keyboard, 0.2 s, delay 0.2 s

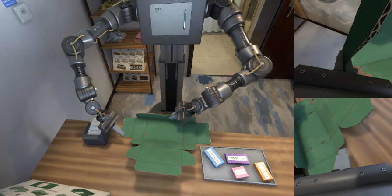R -213 734 455, 58 75 -31, -47 1 -88, 0. L 69 767 567, -64 73 23, -16 17 -97, 3. Base. Camera 817, -7 72 69, 99 10 0

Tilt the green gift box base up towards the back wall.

L> w4 k5 j1 x3
